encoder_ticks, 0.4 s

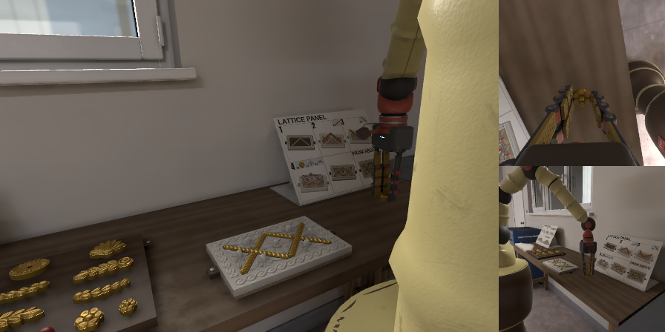R joints 36 10 34 95 0 40 62, 462 -315 879, 1 -1 -100, -99 14 -1, 32. Torso joints 160. Base. Camera -51 256 1160, 91 -32 -27, -35 -94 -5
2458,2164,2433,3129,2045,2505,2754,32,160,0,0,2048

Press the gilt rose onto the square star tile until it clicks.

2357,2082,2458,3224,2052,2468,2801,20,160,0,0,2048
